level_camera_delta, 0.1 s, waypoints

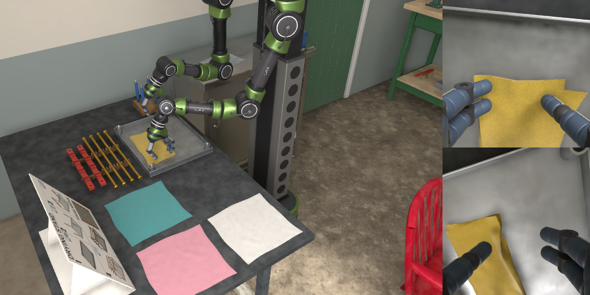R -314 1005 1602, 0 100 0, 92 0 39, 53, tips 0 -36 146, 12 34 147, -12 34 147. L -264 1083 1386, 11 99 8, -81 13 -57, 53, tips 0 36 145, 12 -34 147, -12 -34 147. Base. Camera 1918, 0 61 80, 100 0 0

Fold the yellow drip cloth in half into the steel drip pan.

R500500500500500500501t500500500i500501500m500500500 L501511500500500500501t500500500i500500500m500500500 B500500500
